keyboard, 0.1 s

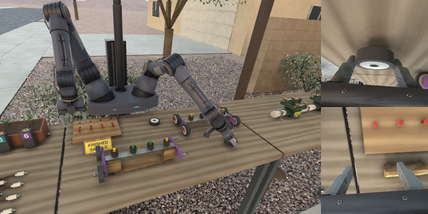R -386 511 744, 1 100 0, 92 -1 39, 82. L 425 605 796, 65 75 13, -20 1 98, 68. Base. Camera 641, 3 47 88, 100 -6 0

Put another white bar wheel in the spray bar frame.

L> a9 r5 s5 k1 q1 j4 x10
